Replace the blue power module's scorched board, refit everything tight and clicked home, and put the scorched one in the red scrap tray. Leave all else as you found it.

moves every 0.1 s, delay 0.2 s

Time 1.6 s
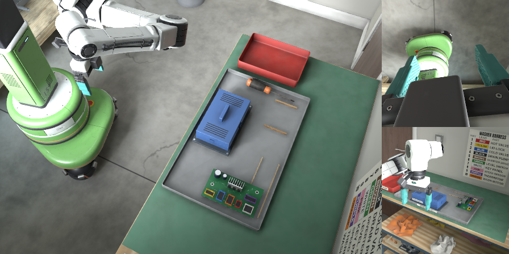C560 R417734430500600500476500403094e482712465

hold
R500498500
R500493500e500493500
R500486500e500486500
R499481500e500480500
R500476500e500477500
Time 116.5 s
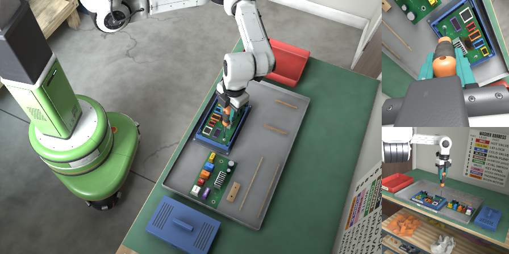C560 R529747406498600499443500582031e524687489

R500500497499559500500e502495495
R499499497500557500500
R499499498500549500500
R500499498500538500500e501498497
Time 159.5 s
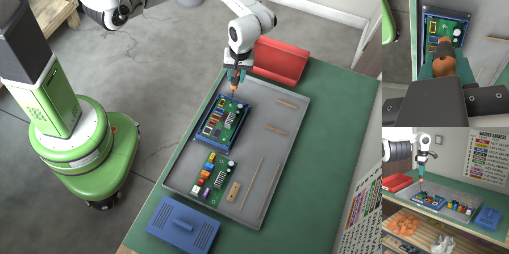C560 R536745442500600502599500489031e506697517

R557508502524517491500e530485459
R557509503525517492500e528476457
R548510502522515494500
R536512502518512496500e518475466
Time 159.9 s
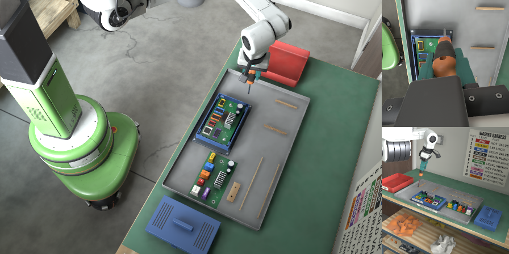C560 R553743443511597524596496472031e516688505

R521520501510506498500e511489478
R510526501
R503532500
R500532498
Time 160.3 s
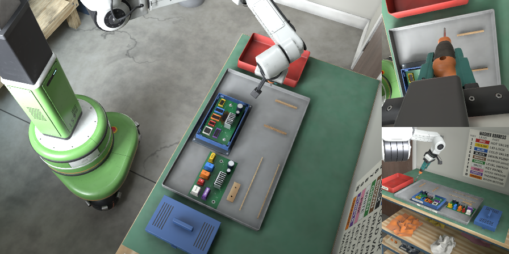C560 R568749443521587544590500456031e524680491

R494527490496501502500e500516496
R490519481492501504500
R488518476489500505500
R488521475487500506500
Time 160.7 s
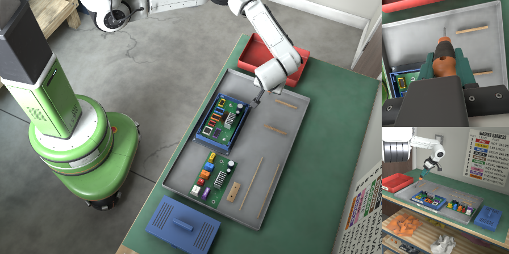C560 R568761442521588543590500456032e524688489

R489522477486500506500
R490522479487500506500
R490524480487500506500
R490524482487500506500
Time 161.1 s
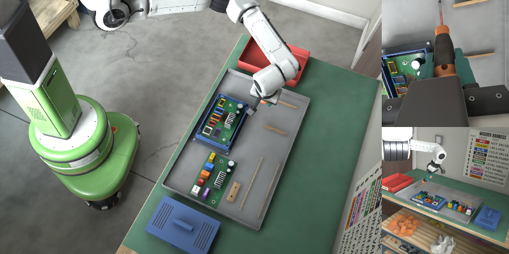C560 R564769432514594530590501456032e523695488

R491525484487500506500
R492525485488500506500
R492526486488500506500
R493526488489500505500
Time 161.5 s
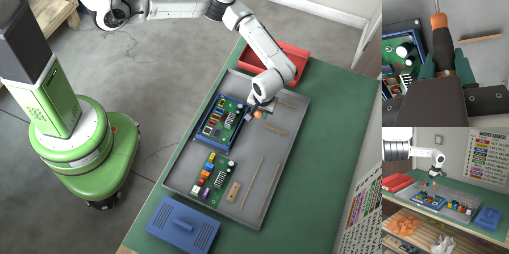C560 R560779425507599514590500456032e520705489

R495527491493500503500
R496526492
R497517495
hold
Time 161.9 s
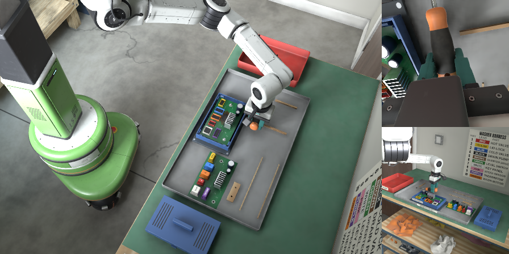C560 R557790420501600502590500456032e517715489

hold
R499501500499500501514
R499501500499500501511
hold
